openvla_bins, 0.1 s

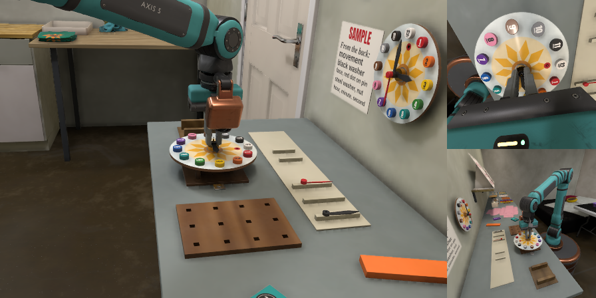R -22 -23 883, -4 91 41, 97 -5 22, 12. Base. Camera 414, 5 -91 -41

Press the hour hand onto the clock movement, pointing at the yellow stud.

128 130 129 128 128 128 1 128 128 128
